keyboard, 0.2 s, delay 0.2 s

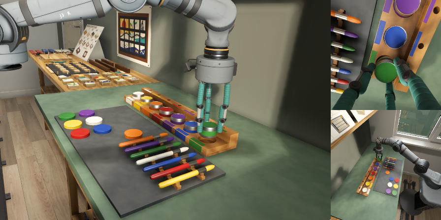R 142 289 683, 2 100 2, -5 -2 100, 50. Base. Camera 1158, 2 34 94, 100 -5 0

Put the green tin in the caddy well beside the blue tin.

> f10 x9
